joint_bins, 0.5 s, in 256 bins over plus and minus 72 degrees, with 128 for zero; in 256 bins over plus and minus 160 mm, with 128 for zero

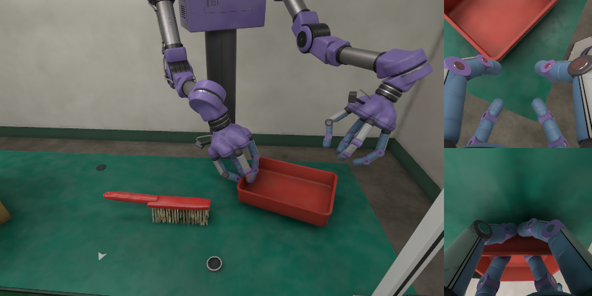R joints 18 -2 84 48 -99 -58, 673 -156 791, 33 33 -88, -5 94 33, 8, tips 0 -14 179, 14 -2 178, -1 13 180, -14 0 178. L joints 49 0 45 67 -116 85, 739 124 862, -2 -48 -88, -73 -60 34, 76, tips 0 48 179, 48 0 179, 0 -48 179, -48 0 179. Camera 1192 -414 1301, -78 27 -57, 33 94 -2

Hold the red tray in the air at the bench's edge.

142 134 111 147 118 105 0 128 128 128 128 129 128 128 128 128 128 128 128 128 128 128 128 128 128 100 128 128 128 128 128 128 128 128 128 128 128 128
